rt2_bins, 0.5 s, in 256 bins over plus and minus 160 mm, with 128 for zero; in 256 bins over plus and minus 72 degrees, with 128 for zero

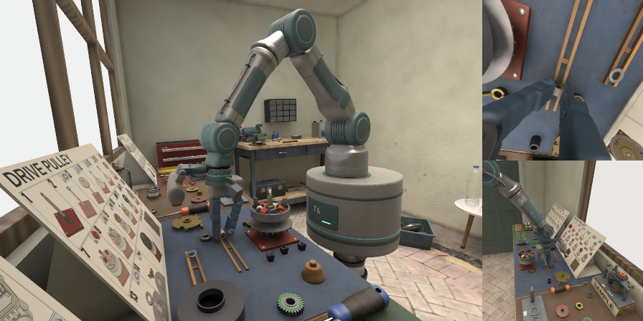R 595 71 18, 6 -1 -100, 99 -10 6, 15. Base. Camera 789 606 300, -44 -88 -16, -89 46 -5

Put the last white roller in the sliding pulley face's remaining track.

0 128 129 172 128 128 165 224 128 128 128
